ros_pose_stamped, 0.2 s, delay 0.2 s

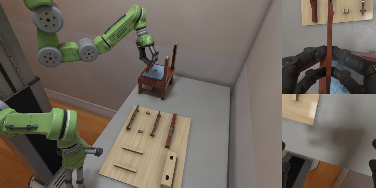R 440 -150 129, 0 1 -100, 39 -92 -1, 126, tips 18 -74 147, 18 74 147, -18 74 147, -18 -74 147. L 459 445 259, 42 -19 -89, -91 -5 -42, 0, tips 18 8 146, 18 -8 146, -18 -9 145, -18 7 146. Base. Camera 753 -339 735, -32 70 -64, 91 41 0
right_pose: {position: {x: 0.4401, y: -0.1500, z: 0.1289}, orientation: {x: -0.980, y: -0.198, z: -0.003, w: 0.005}}
right_gripper: {position: 0.1261}
right_thumb: {thumb_x: 0.0184, thumb_y: -0.0738, thumb_z: 0.1467}
right_index: {index_x: 0.0184, index_y: 0.0736, index_z: 0.1467}
right_middle: {middle_x: -0.0184, middle_y: 0.0736, middle_z: 0.1467}
right_ring: {ring_x: -0.0184, ring_y: -0.0737, ring_z: 0.1467}
left_pose: {position: {x: 0.4589, y: 0.4445, z: 0.2588}, orientation: {x: -0.690, y: 0.684, z: -0.223, w: 0.081}}
left_gripper: {position: 0.0000}
left_thumb: {thumb_x: 0.0185, thumb_y: 0.0076, thumb_z: 0.1456}
left_index: {index_x: 0.0184, index_y: -0.0084, index_z: 0.1459}
left_middle: {middle_x: -0.0184, middle_y: -0.0088, middle_z: 0.1452}
left_ring: {ring_x: -0.0184, ring_y: 0.0073, ring_z: 0.1456}
base: {forward: 0.0000, left: 0.0000, turn_left: 0.000}

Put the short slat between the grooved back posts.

right_pose: {position: {x: 0.4404, y: -0.1498, z: 0.1286}, orientation: {x: -0.980, y: -0.198, z: -0.003, w: 0.005}}
left_pose: {position: {x: 0.4750, y: 0.5205, z: 0.3175}, orientation: {x: -0.673, y: 0.687, z: -0.250, w: 0.109}}
left_thumb: {thumb_x: 0.0185, thumb_y: -0.0212, thumb_z: 0.1262}
left_index: {index_x: 0.0184, index_y: 0.0324, index_z: 0.1155}
left_middle: {middle_x: -0.0184, middle_y: 0.0297, middle_z: 0.1169}
left_ring: {ring_x: -0.0184, ring_y: -0.0326, ring_z: 0.1154}
base: {forward: -0.0001, left: 0.0000, turn_left: 0.000}
